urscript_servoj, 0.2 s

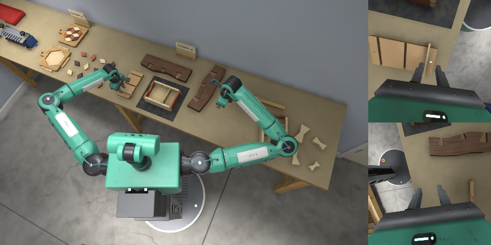R joints 101 81 -72 125 -68 102 -16, 409 -369 1102, 8 17 -98, 90 -43 0, 41. L joints 107 43 -117 93 -78 74 -68, 631 265 912, 0 0 -100, -92 40 0, 32. Torso joints 580. Base. Camera -155 -253 2204, 38 7 -92, 0 -100 -7
servoj([1.7683, 1.4173, -1.2596, 2.1836, -1.1850, 1.7800, -0.2762]) # right
rq_move(161) # right
servoj([1.8650, 0.7481, -2.0458, 1.6272, -1.3625, 1.2882, -1.1808]) # left
rq_move(180) # left
set_torso([0.580])
set_base([0.000, 0.000, 0.0000])

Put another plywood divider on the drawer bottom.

servoj([1.7680, 1.4167, -1.2600, 2.1824, -1.1855, 1.7799, -0.2768]) # right
servoj([1.8470, 0.7326, -2.0449, 1.6053, -1.3596, 1.2857, -1.1959]) # left
set_base([0.000, 0.000, -0.0003])
